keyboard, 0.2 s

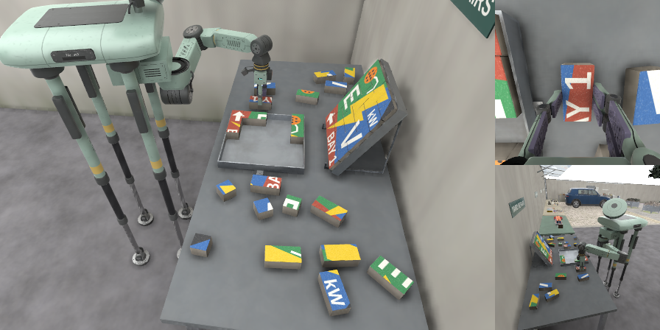R 48 809 1250, 0 100 0, 14 0 99, 51. Base. Camera 858, -1 71 71, 100 2 0

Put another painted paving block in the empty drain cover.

> r11 x8
